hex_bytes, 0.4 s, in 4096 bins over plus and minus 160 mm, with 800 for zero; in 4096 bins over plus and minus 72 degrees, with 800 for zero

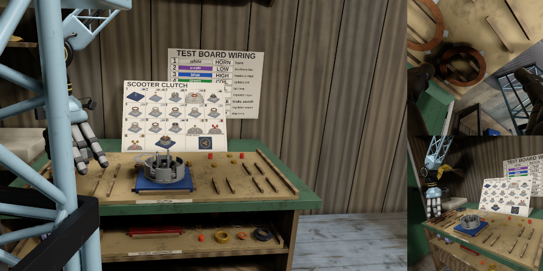R -357 303 761, 1 100 0, 80 -1 -60, 126, tips 0 -76 176, 30 123 158, 0 73 178, -30 124 157. Camera 405, 1 28 96, 100 -4 0

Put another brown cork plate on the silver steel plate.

6D072B8B98047F89262C5800800800800800800800800800800800800
